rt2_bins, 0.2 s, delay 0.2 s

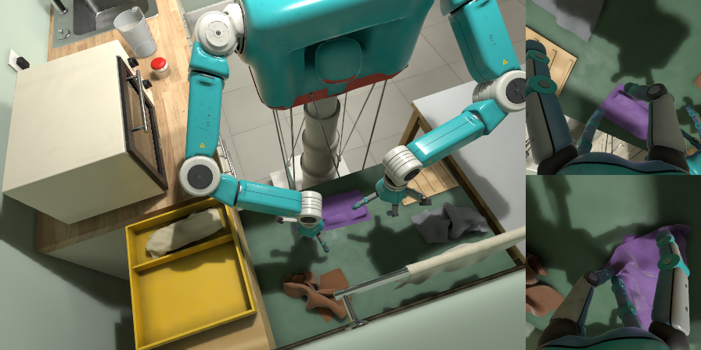R 380 -172 787, 0 0 -100, -41 91 0, 0, tips 0 -8 125, 76 0 122, 0 4 127, -75 0 122. L 385 64 863, 7 0 -100, 99 -13 7, 44, tips 0 29 123, 96 0 108, 0 -29 123, -96 0 109. Base. Camera 670 -264 1773, -48 0 -88, 25 96 -14

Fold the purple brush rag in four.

0 131 126 135 128 128 113 255 128 128 128 128 128 128 128 128 128 128 128 128 128 128 128 128 128 128 166 128 128 128 128 128 128 128 128 128 128 128 128 128 128 128
